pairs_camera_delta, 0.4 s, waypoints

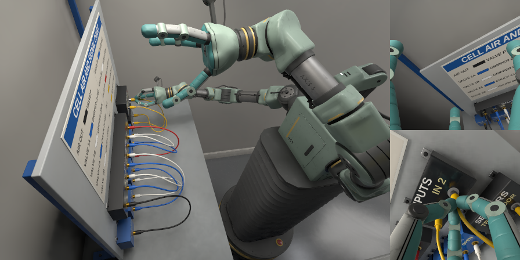R -295 -160 1019, -98 19 -10, 5 65 76, 1, tips 0 -5 145, 10 5 145, -10 5 145. L -68 -130 376, -97 22 -7, -21 -73 65, 142, tips 0 82 147, 71 -41 147, -71 -41 147. Base. Camera 1732, 8 -67 -74

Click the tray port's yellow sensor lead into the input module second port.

R: position x=-11 y=+1 z=-4 rotation rx=-0.1 ry=-0.1 rz=+0.1 grip=-1 thumb thumb_x=+0 thumb_y=+11 thumb_z=-6 index index_x=-15 index_y=-8 index_z=-9 middle middle_x=+16 middle_y=-9 middle_z=-10 | L: position x=-1 y=+0 z=+0 | base forward=+0 left=+0 turn_left=+0.0
